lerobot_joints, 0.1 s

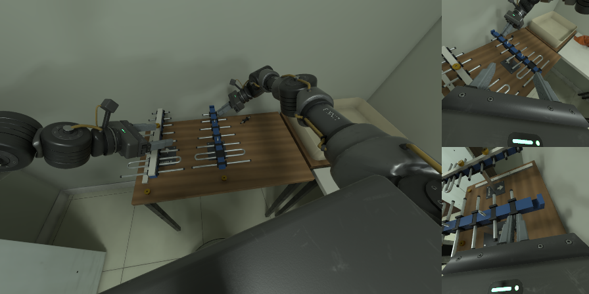R joints 79 23 -105 27 -42 64 -138, 708 -243 152, 12 82 -56, 97 -21 -10, 7. L joints 69 38 -60 130 -56 -21 -79, 488 36 320, 36 -77 -52, -90 -43 0, 80. Torso joints 795. Base. Head -21 53. Camera 119 -26 683, 57 -21 -80, -35 -94 0
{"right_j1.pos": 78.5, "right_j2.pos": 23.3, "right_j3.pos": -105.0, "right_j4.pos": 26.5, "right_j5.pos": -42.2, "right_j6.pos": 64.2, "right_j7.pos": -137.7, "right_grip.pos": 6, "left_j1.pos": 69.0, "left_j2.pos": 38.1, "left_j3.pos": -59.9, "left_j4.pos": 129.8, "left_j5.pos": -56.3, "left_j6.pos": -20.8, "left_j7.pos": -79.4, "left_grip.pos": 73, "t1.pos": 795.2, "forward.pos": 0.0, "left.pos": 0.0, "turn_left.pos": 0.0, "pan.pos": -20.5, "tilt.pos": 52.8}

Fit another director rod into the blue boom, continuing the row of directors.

{"right_j1.pos": 78.7, "right_j2.pos": 22.8, "right_j3.pos": -106.1, "right_j4.pos": 25.7, "right_j5.pos": -41.8, "right_j6.pos": 65.0, "right_j7.pos": -136.8, "right_grip.pos": 20, "left_j1.pos": 69.0, "left_j2.pos": 38.1, "left_j3.pos": -59.9, "left_j4.pos": 129.8, "left_j5.pos": -56.3, "left_j6.pos": -20.8, "left_j7.pos": -79.3, "left_grip.pos": 73, "t1.pos": 795.0, "forward.pos": 0.0, "left.pos": 0.0, "turn_left.pos": 0.0, "pan.pos": -20.5, "tilt.pos": 52.8}
